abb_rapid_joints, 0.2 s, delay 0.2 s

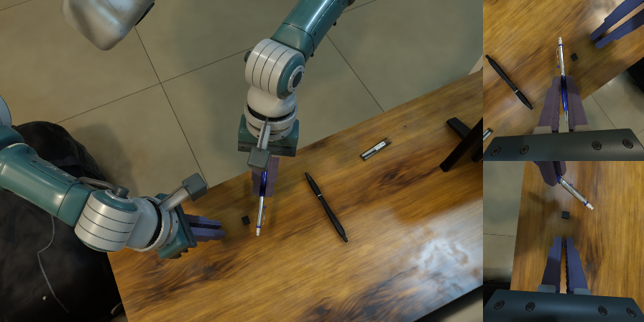R joints 50 6 -55 55 -113 70 -58, 400 27 23, 0 50 -87, 100 0 0, 6. L joints 67 42 -89 101 -117 65 31, 378 123 53, 22 -17 -96, -53 -85 3, 9. Torso joints 229. Camera 610 6 671, -42 15 -89, 42 91 -4
T_ROB_R: MoveAbsJ [50.1,6.4,-54.7,54.8,-113.0,70.1,-58.1], vmax, fine, tool0;
T_ROB_R: g_MoveTo 6.1;
T_ROB_L: MoveAbsJ [67.1,42.0,-88.6,101.3,-116.7,64.8,31.4], vmax, fine, tool0;
T_ROB_L: g_MoveTo 8.9;
Set_torso [229.3];

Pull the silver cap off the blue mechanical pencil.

T_ROB_R: MoveAbsJ [49.7,5.8,-54.9,52.8,-112.9,68.7,-59.6], vmax, fine, tool0;
T_ROB_R: g_MoveTo 5.9;
T_ROB_L: MoveAbsJ [64.0,37.2,-87.5,102.9,-129.8,74.4,63.9], vmax, fine, tool0;
T_ROB_L: g_MoveTo 7.3;
